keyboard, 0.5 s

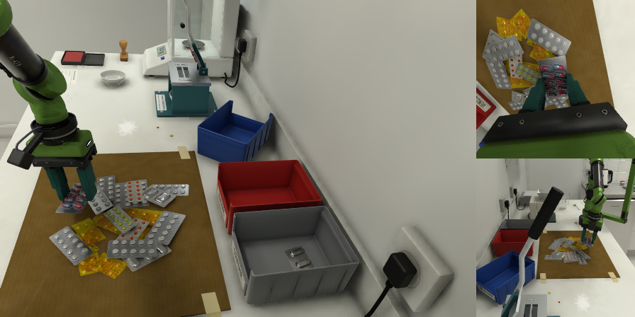R -250 473 509, 13 99 -3, -99 13 2, 42. Camera 539, 7 58 81, 99 -12 0

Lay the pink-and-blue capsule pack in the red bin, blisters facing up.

> d25 r8 w4 x2
